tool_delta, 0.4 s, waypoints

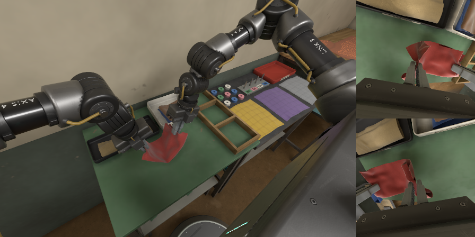R 15 494 387, -23 96 -17, 79 29 54, 8. L -99 494 310, 24 95 17, 81 -30 51, 5. Base. Camera 615, 3 74 67, 100 -5 0

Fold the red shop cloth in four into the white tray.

R518502460501499500497 L522542474498500500498 B499500500
